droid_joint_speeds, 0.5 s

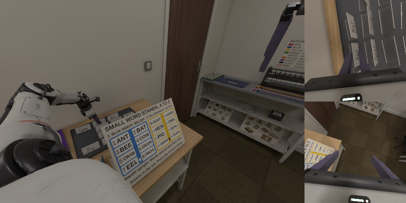R joints 130 -8 -90 36 -76 99 -141, 562 36 521, 40 6 -91, 14 -99 0, 128. L joints 31 93 -78 46 -40 44 -68, 258 832 38, 28 18 -94, -3 -98 -19, 24. Torso joints 392. Base. Camera 130 69 586, 57 65 -50, 75 -66 0

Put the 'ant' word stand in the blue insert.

[0.00, -0.01, 0.00, -0.01, 0.00, 0.00, -0.01, 0.00, 0.00, -0.04, 0.00, -0.05, 0.01, 0.01, -0.02, 1.00, 0.000, 0.000, 0.000, 0.000]
